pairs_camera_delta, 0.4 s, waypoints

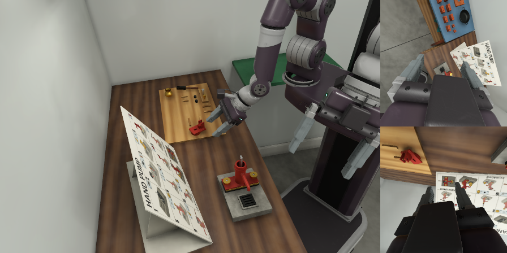R 85 0 1018, -60 58 54, 29 80 -53, 54. L 243 58 533, -35 86 38, -89 -44 16, 94. Base. Camera 815, -8 -75 -66

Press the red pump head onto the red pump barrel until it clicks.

R: position x=-29 y=-13 z=+66 rotation rx=-4.9 ry=+5.1 rz=-15.5 | L: position x=+0 y=+0 z=+0 rotation rx=-0.1 ry=+0.0 rz=-0.1 | base forward=+0 left=+0 turn_left=+0.0
